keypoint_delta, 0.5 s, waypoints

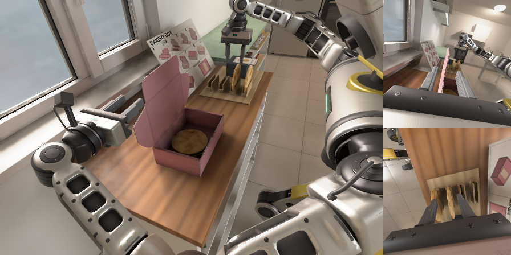R 160 343 863, -1 100 0, -91 -1 41, 47. L -163 263 433, 40 0 92, 92 -1 -40, 43. Base. Camera 525, -3 63 78, 100 5 0

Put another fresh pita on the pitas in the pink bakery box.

R524513558498499502507501499 L500500500 B500500500
